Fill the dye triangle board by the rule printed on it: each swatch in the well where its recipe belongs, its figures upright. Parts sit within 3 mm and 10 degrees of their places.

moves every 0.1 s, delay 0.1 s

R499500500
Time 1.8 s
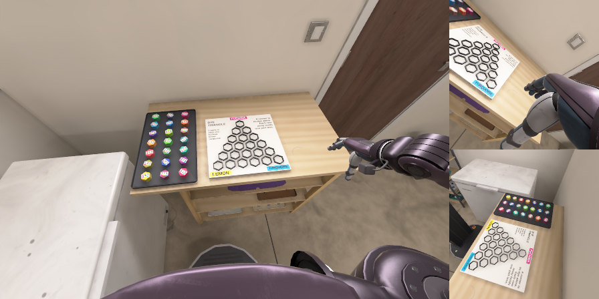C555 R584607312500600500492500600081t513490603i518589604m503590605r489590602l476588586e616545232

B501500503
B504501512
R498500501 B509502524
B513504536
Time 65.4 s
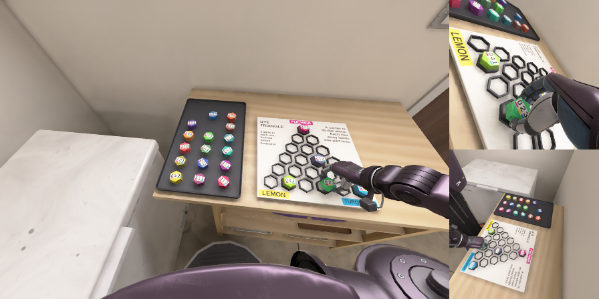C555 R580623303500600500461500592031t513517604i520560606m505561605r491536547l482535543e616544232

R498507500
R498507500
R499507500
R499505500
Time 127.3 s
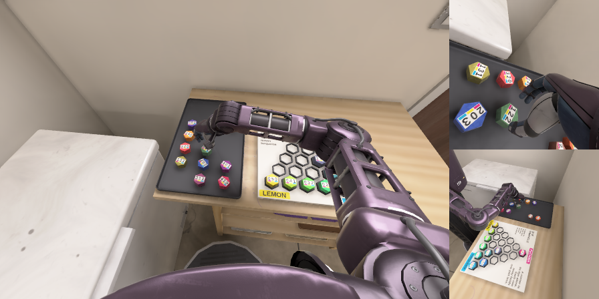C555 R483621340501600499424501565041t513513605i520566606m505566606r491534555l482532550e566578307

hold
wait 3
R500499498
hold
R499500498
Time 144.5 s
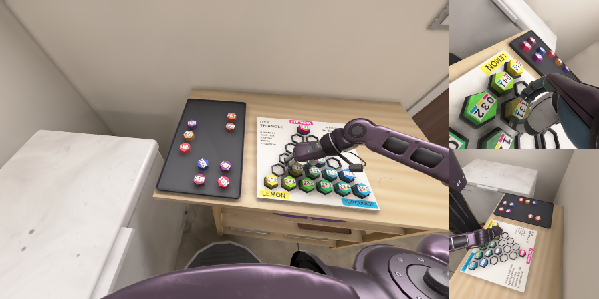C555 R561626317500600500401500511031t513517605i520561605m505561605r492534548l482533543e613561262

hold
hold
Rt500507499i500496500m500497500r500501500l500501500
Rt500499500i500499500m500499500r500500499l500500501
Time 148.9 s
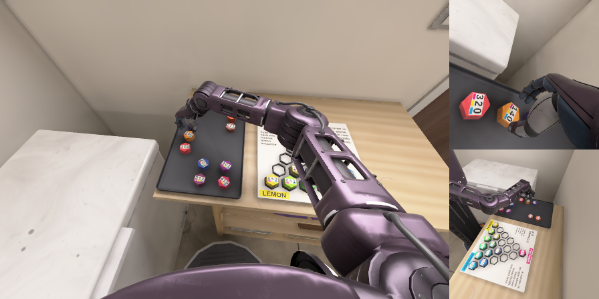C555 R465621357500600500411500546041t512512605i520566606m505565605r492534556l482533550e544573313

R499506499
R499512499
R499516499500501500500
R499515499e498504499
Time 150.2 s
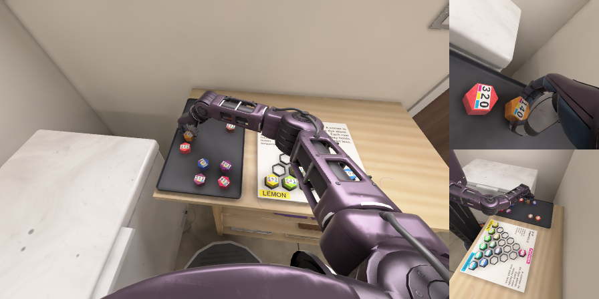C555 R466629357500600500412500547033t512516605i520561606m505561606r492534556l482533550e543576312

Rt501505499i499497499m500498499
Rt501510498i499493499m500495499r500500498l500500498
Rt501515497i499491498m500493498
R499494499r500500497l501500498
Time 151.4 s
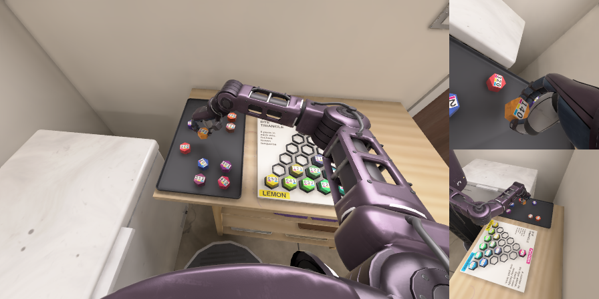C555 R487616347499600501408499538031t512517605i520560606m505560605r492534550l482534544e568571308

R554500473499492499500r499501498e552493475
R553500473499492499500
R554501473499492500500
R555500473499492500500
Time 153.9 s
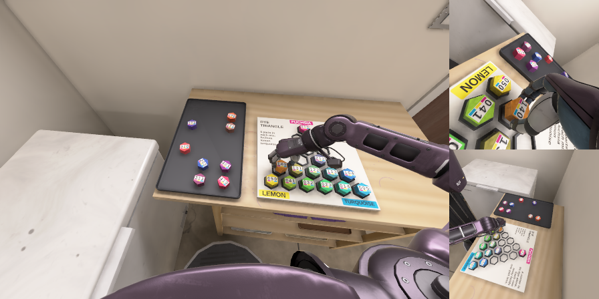C555 R547623319500600500401500511031t512517605i520560606m505560605r491535548l482534544e610564270

R498507500
R499507500
R499506499
R499504499
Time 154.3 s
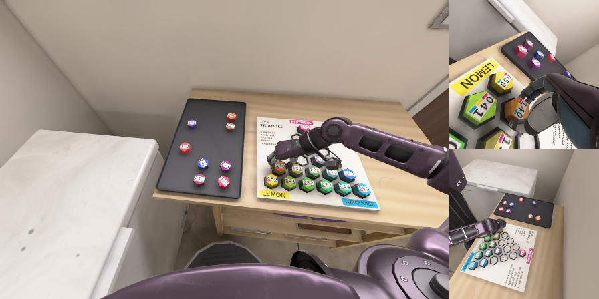C555 R547626319500600500401500510031t512517605i520560606m505560605r491535548l482534544e609565270

hold
R499501500
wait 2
Rt500508498i500496499m500497499
Rt500501500i499500500m500499500
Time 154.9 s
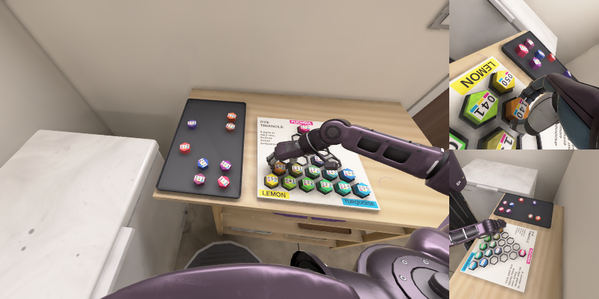C555 R546626319500600500401500511031t512516605i520560605m505560605r491535548l482534544e609565270

Rt500498500i500502500m500502500
Rt500496500i500505500m500505500
Rt500496500i500505500m500506500
hold
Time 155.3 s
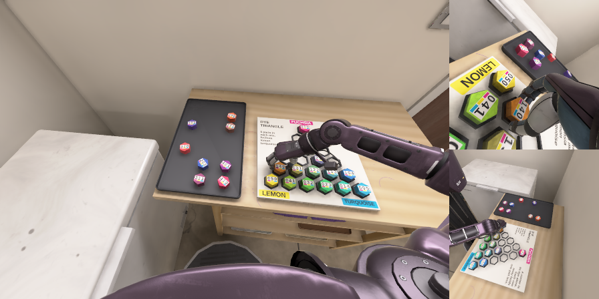C555 R547627319500600500401500511039t512512605i520564605m505563605r491535548l482534544e609565270

Rt500499500i500502500r500500501l500500501
Rr500499503l500499503
R499495499t501501500l500499502
R499488499r500501504l500499505
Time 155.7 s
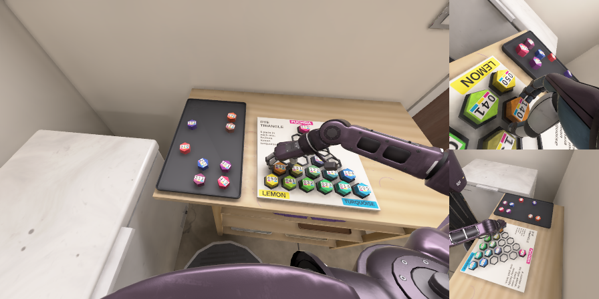C555 R546626319500600500401500510042t512511605i520566605m505566605r491534550l482533546e609565270

R495479502501502500500r500500504
R487473508500505500500t500501500e499491506
R475474515500510500500r500499502
R464483522500514500500
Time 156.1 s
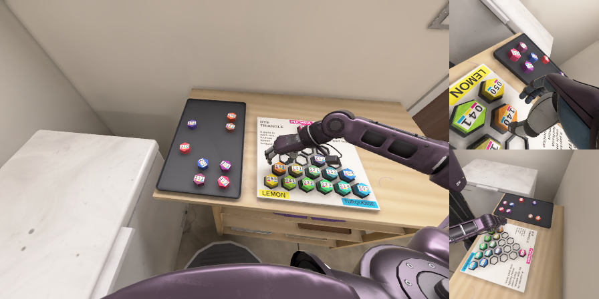C555 R542617322500600500401500517041t513512605i520566605m505566605r492534554l482533549e609562273

R455492524500518500500r500500501
R450497523500519500500
R447498519500520500500
R446499514501520500500
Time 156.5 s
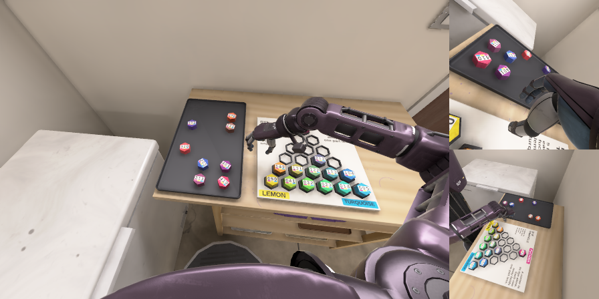C555 R524615331501600499409501541041t513512605i520566605m505566605r492534555l482533550e600566286

R445499507501520500500
R445500500501519500500
R445501493501519501500
R446501488501519501500e455515527
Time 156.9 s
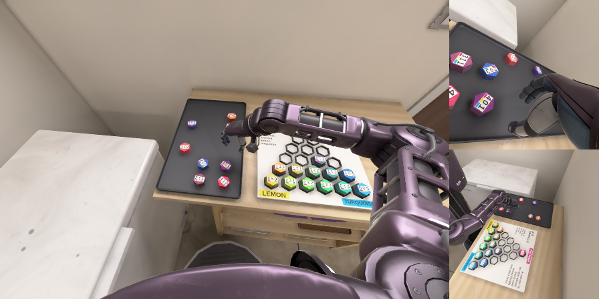C555 R503615332501600500423501563041t513512605i520566605m505566605r492534555l482533550e585572298

R449503484501519500500e453512525
R452507482500518500500e452506524
R462511484500514500500e459502518
R476514489500509500500e473497512
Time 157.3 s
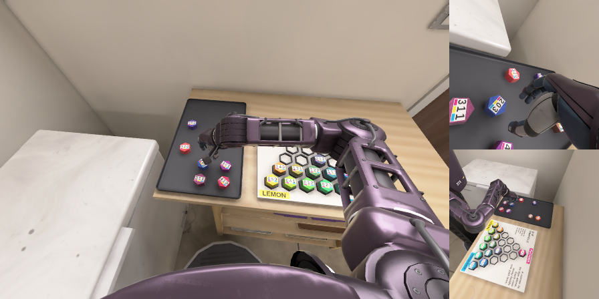C555 R486617327500600500438500578041t513512605i520566605m505566605r492534555l482533550e571575306

R488512494500505500500e486497506
Re494498503
hold
hold
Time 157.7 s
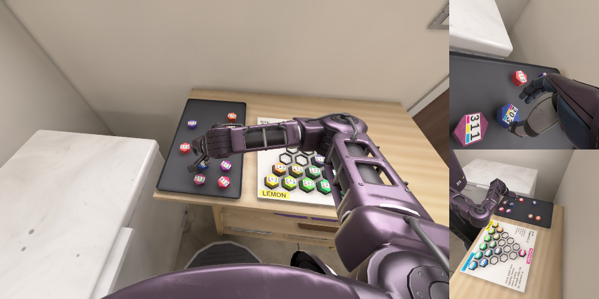C555 R482621325500600500443500582041t513512605i520566605m505566605r492534555l482533550e563574309

R499500499
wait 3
R499500499
hold
hold
R499506498e501500500
R500512498501499500500e501499500
R500516499e500499500
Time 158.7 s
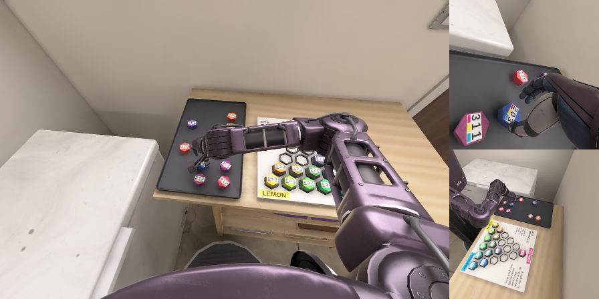C555 R482623324500600500443500582041t513512605i520566605m505566605r492534555l482533550e563574309

R500515499e500500500
R499512499e499504499
R499509499
hold
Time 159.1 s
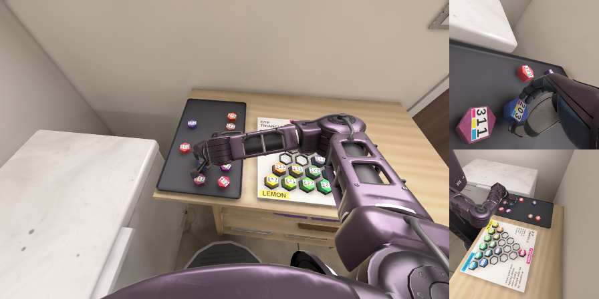C555 R482628324500600500442500582041t513512605i520566605m505566605r492534555l482533550e563574309

hold
R499500499
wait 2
Rt500512500i500489500m501489501
Rt500505499i500498500m501499500
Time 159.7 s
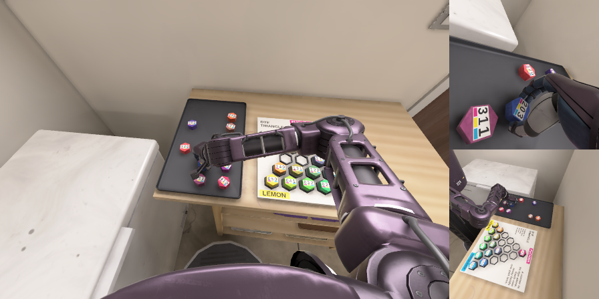C555 R482629324500600500442500582037t513515605i520564605m505564605r492534555l482533550e563576309

Rt500504500i500496500m500497500
Rt500505499i500498499m500498499
Rt501510498i500494499m500494498r500500498l501500499
Rt501515497i499492499m500492498l501500498
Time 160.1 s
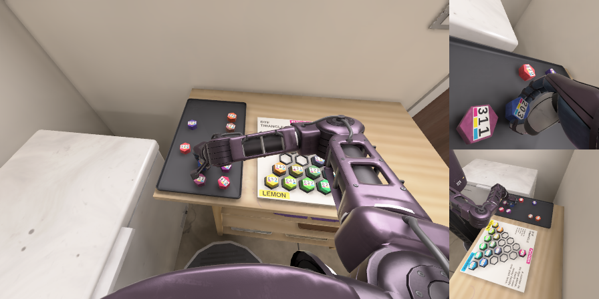C555 R482629324500600500442500582032t513517605i520562605m506562605r492534555l482533549e563576309

R499494499i499493499r500500497
R499485499i499492498l501500498
R506476502500499500500r500500498l501500498
R519470506500496500500r500500498
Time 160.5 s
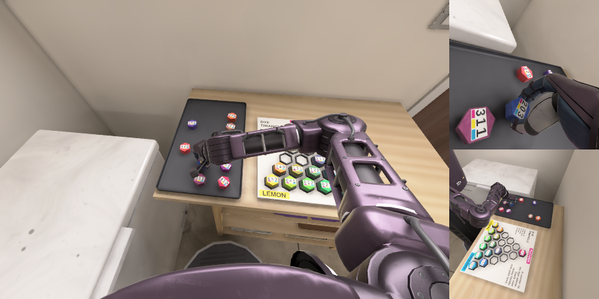C555 R483624325500600500442500581031t512517605i520560605m506561605r492533552l483533547e564573309

R535472511500492500500t502515497i499494499r500500498l500500498
R548482514500489500500e551473481
R556491515500488500500r500500498l500500498
R559497515499488500500
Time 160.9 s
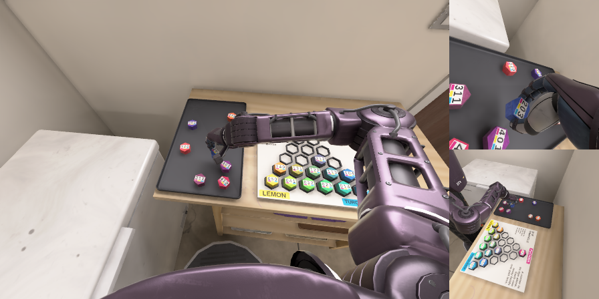C555 R497617329500600501433500575031t513518605i520561605m506561605r492533550l482533545e577565306

R559499513499487500500
R559499512500487500500
R560500509500487500500t501514497i500493499r500501499l500501499
R561500507500487499500
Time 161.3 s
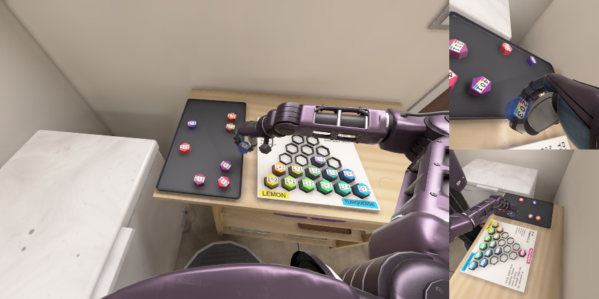C555 R523616335499600500420500560031t513518605i520561605m506561605r492533549l482533544e599558289

R562500504500487499500
R561499501500487499500
R560500497500487500500r500501499l500501500
R560500495500487500500
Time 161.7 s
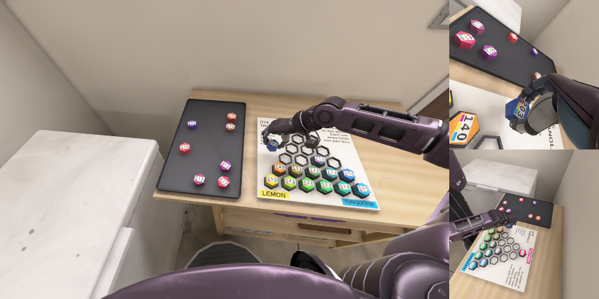C555 R548616336500600500411500546031t513518605i520561605m506561605r492534548l482534543e608556276

R560500492500487500500
R559499489500487499500
R559500487500487499500r499501499
R559500485500486499500
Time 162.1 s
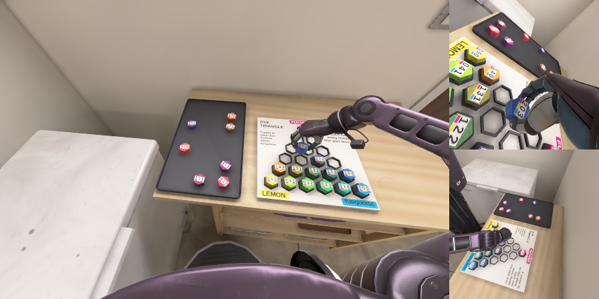C555 R572616332500600500405500530031t513518605i520561605m506561605r492535547l482535543e612556266

R557502485500487500500
R555506484500487499500
R543510487500490499500
R528516491499493499500
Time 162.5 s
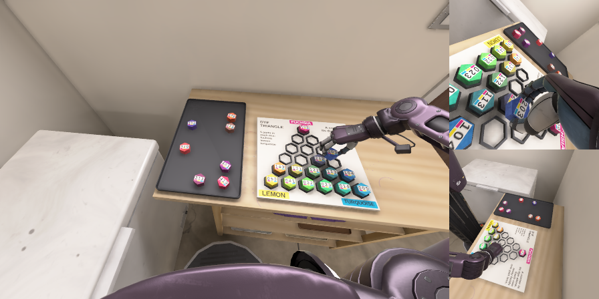C555 R593618326499600501401499514031t513518605i520561605m506561605r491536547l482535543e613556263

R513515496
R503509498
hold
hold
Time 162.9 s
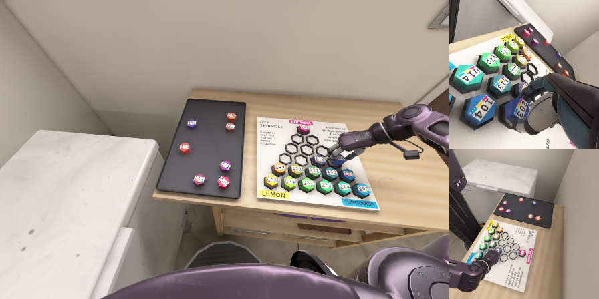C555 R597622325500600500401500511031t513518605i520561605m506561605r491536547l482535543e613558264

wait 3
R499499500
R499499501
hold
hold
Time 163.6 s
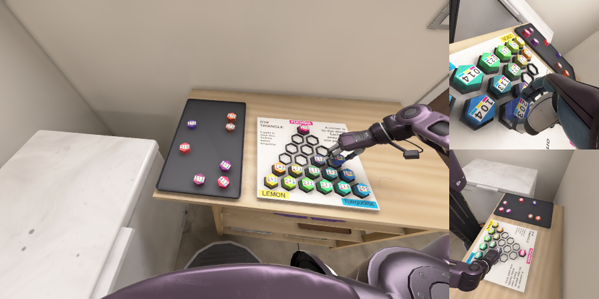C555 R597622326500600500401500511031t513518605i520561605m506561605r491536547l482535543e613558264

hold
R499502500
R499506500
R499508500
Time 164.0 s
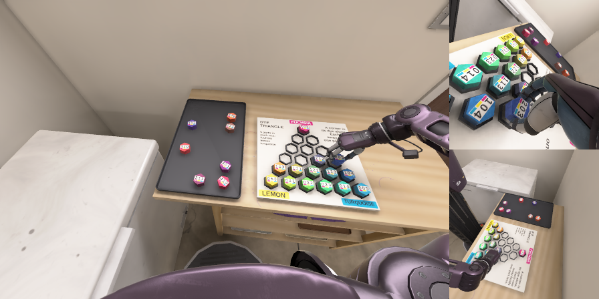C555 R597623326500600500401500511031t513518605i520561605m506561605r491536547l482535543e613558265

R499507500
R498506500
R498506499
R499505499
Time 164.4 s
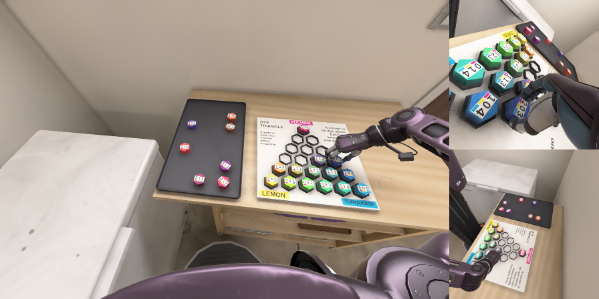C555 R597626326500600500401500511031t514518605i520561606m506561605r491536547l482535543e612559265

hold
R499501500
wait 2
Rt500507498i499496499m500497499
Rt500499500i500499500m500499500
Rt500498500i500502500m500502500
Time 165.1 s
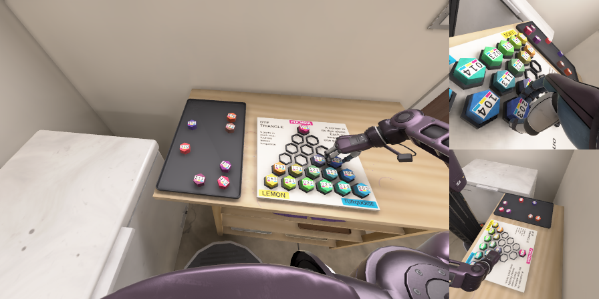C555 R597627326499600500401499511032t513516605i520561605m506561605r491536547l482535543e612559265

Rt500497500i500505500m500505500
Rt500497500i500505500m500506500
hold
Rm500506501
